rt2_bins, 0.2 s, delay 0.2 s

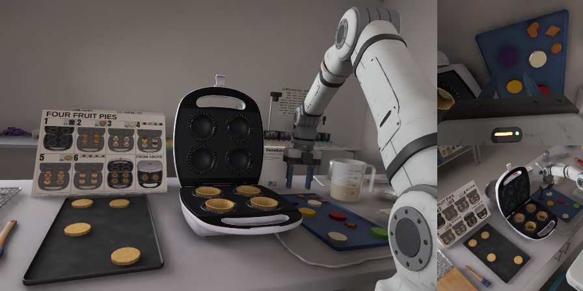R 632 -236 80, 0 2 -100, -22 -98 -2, 56. Base. Camera -102 352 327, 92 -37 -15, -36 -93 7

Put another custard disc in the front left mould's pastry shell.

0 128 112 119 128 128 124 126 128 128 128
